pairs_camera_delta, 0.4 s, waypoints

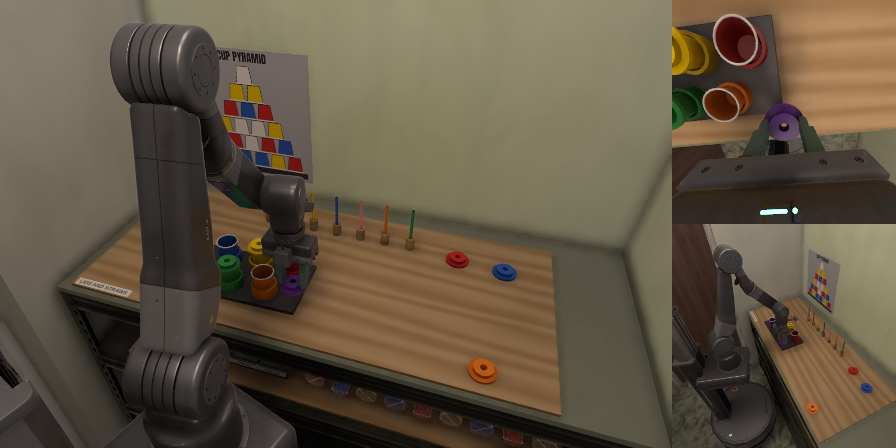R -95 124 1027, 1 80 60, 95 18 -26, 41. Base. Camera 826, -1 -80 -60

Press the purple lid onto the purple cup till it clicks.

position x=-141 y=-49 z=+42 rotation rx=+0.2 ry=-0.3 rz=+0.4 grip=-6 | base forward=+0 left=+0 turn_left=+0.0
